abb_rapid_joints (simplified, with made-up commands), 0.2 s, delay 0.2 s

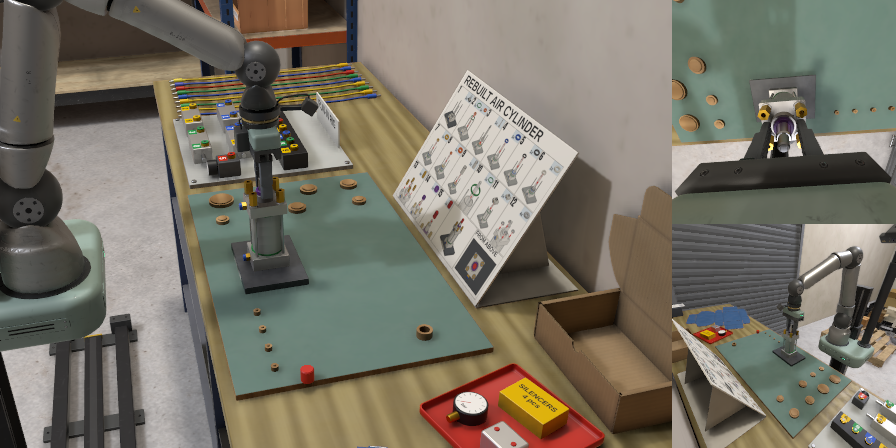R joints -5 7 -18 113 3 60 -14, 447 -80 1041, 0 0 -100, 1 -100 0, 37. Torso joints 488. Base. Camera 244 -1329 1667, 23 84 -49, 96 -26 -1
MoveAbsJ [-5.3,7.4,-17.8,112.8,2.6,60.3,-14.3], v10, fine, tool0;
g_MoveTo 37.2;
Set_torso [487.6];
Set_base [0.0,0.0,0.0];

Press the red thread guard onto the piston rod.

MoveAbsJ [-5.4,6.7,-17.8,111.9,2.4,61.9,-14.0], v60, fine, tool0;
